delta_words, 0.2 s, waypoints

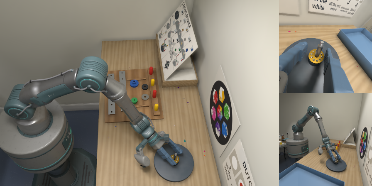R 166 1200 481, 65 55 -53, -59 -8 -80, 53. Base. Camera 1260, 0 80 60, 100 0 0

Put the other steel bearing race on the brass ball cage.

R left 3 up 2 near 1 tipaway 0 B500499500
